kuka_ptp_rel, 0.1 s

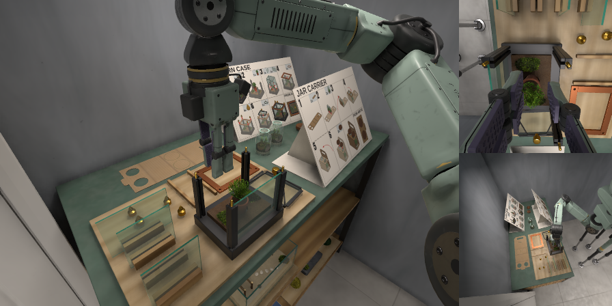R joints 50 114 -69 113 122 -99 -23, 603 95 206, -2 0 -100, 100 5 -2, 28. Torso joints 604. Base. Camera 312 295 444, 66 -53 -53, -63 -77 -1

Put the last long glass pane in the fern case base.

PTP_REL {A1 -4.57, A2 -0.90, A3 -1.44, A4 -3.63, A5 -1.80, A6 -0.86, A7 0.56}
